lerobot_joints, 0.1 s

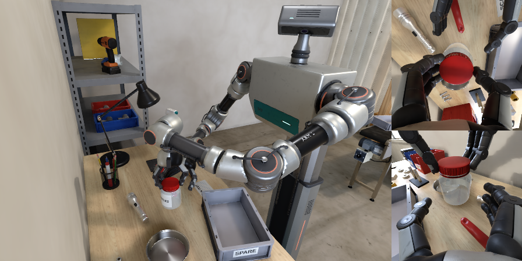R joints 9 34 -38 101 -114 14 -126, 538 -58 138, 67 69 -26, 72 -70 0, 102, tips 0 -61 145, 23 59 147, 0 59 147, -23 59 147. L joints 68 7 -68 68 -118 98 -151, 580 -14 193, 0 0 -100, -90 43 0, 61, tips 0 39 145, 23 -32 146, 0 -40 147, -23 -34 147. Torso joints 885. Base. Camera 811 666 757, -39 -81 -43, -90 43 3
{"right_j1.pos": 8.7, "right_j2.pos": 33.9, "right_j3.pos": -38.5, "right_j4.pos": 101.0, "right_j5.pos": -113.9, "right_j6.pos": 13.7, "right_j7.pos": -125.5, "right_grip.pos": 81, "right_thumb_x.pos": 0.0, "right_thumb_y.pos": -60.7, "right_thumb_z.pos": 144.9, "right_index_x.pos": 23.0, "right_index_y.pos": 59.0, "right_index_z.pos": 146.6, "right_middle_x.pos": 0.0, "right_middle_y.pos": 59.0, "right_middle_z.pos": 146.6, "right_ring_x.pos": -23.0, "right_ring_y.pos": 59.0, "right_ring_z.pos": 146.6, "left_j1.pos": 68.1, "left_j2.pos": 6.9, "left_j3.pos": -68.3, "left_j4.pos": 68.1, "left_j5.pos": -117.5, "left_j6.pos": 98.0, "left_j7.pos": -150.5, "left_grip.pos": 49, "left_thumb_x.pos": 0.0, "left_thumb_y.pos": 39.3, "left_thumb_z.pos": 144.5, "left_index_x.pos": 23.0, "left_index_y.pos": -31.7, "left_index_z.pos": 146.1, "left_middle_x.pos": 0.0, "left_middle_y.pos": -39.7, "left_middle_z.pos": 146.7, "left_ring_x.pos": -23.0, "left_ring_y.pos": -33.9, "left_ring_z.pos": 146.5, "t1.pos": 884.7, "forward.pos": 0.0, "left.pos": 0.0, "turn_left.pos": 0.0}

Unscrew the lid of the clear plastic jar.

{"right_j1.pos": 11.3, "right_j2.pos": 29.2, "right_j3.pos": -38.4, "right_j4.pos": 97.2, "right_j5.pos": -116.5, "right_j6.pos": 15.8, "right_j7.pos": -124.9, "right_grip.pos": 81, "right_thumb_x.pos": 0.0, "right_thumb_y.pos": -60.3, "right_thumb_z.pos": 144.6, "right_index_x.pos": 23.0, "right_index_y.pos": 58.9, "right_index_z.pos": 146.1, "right_middle_x.pos": 0.0, "right_middle_y.pos": 58.9, "right_middle_z.pos": 146.1, "right_ring_x.pos": -23.0, "right_ring_y.pos": 58.9, "right_ring_z.pos": 146.1, "left_j1.pos": 68.1, "left_j2.pos": 6.8, "left_j3.pos": -68.3, "left_j4.pos": 68.0, "left_j5.pos": -117.5, "left_j6.pos": 98.1, "left_j7.pos": -150.5, "left_grip.pos": 37, "left_thumb_x.pos": 0.0, "left_thumb_y.pos": 26.4, "left_thumb_z.pos": 142.6, "left_index_x.pos": 23.0, "left_index_y.pos": -27.9, "left_index_z.pos": 145.5, "left_middle_x.pos": 0.0, "left_middle_y.pos": -27.3, "left_middle_z.pos": 145.5, "left_ring_x.pos": -23.0, "left_ring_y.pos": -26.9, "left_ring_z.pos": 145.5, "t1.pos": 884.8, "forward.pos": 0.0, "left.pos": 0.0, "turn_left.pos": 0.0}
